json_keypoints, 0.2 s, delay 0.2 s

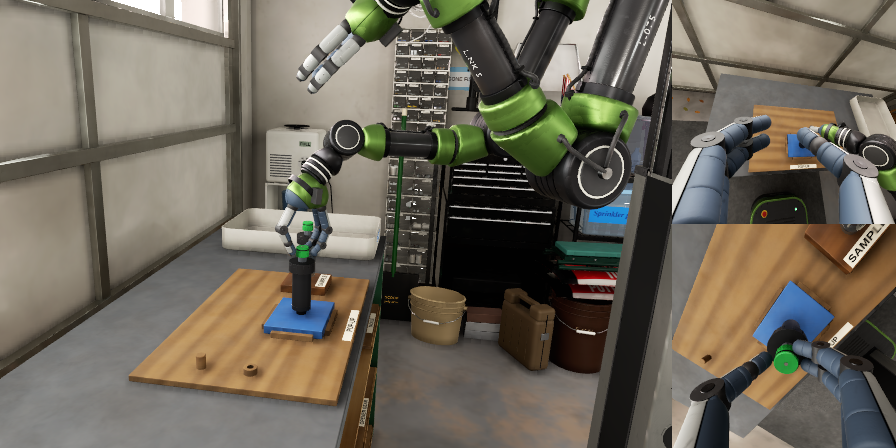R 598 3 977, 8 4 -100, -74 -66 -9, 26, tips 0 -21 145, 12 18 145, -12 25 147. L 531 230 1313, 70 -21 -68, -11 -98 19, 28, tips 0 23 145, 12 -22 146, -12 -22 147. Base. Camera 382 1000 1295, 14 -96 -25, -99 -15 3
{"right": {"points": [588.3, -2.1, 1096.3, 615.4, 18.3, 978.9, 581.2, -12.1, 974.7], "thumb": [0.0, -21.4, 144.7], "index": [11.5, 17.8, 145.1], "middle": [-11.5, 25.5, 146.8]}, "left": {"points": [447.3, 255.4, 1394.9, 528.5, 206.4, 1317.5, 533.8, 253.5, 1308.4], "thumb": [0.0, 23.1, 145.5], "index": [11.5, -22.3, 146.1], "middle": [-11.5, -22.4, 146.6]}, "base": [0.0, 0.0, 0.000]}

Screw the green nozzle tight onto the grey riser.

{"right": {"points": [586.7, -0.5, 1102.1, 615.0, 20.8, 984.6, 577.2, -13.1, 980.4], "thumb": [0.0, -24.4, 145.4], "index": [11.5, 23.7, 146.8], "middle": [-11.5, 24.3, 146.7]}, "left": {"points": [447.1, 256.6, 1394.7, 528.3, 207.5, 1317.4, 533.6, 254.9, 1308.2], "thumb": [0.0, 23.1, 145.4], "index": [11.5, -22.4, 146.1], "middle": [-11.5, -22.3, 146.7]}, "base": [-0.1, 0.1, 0.000]}
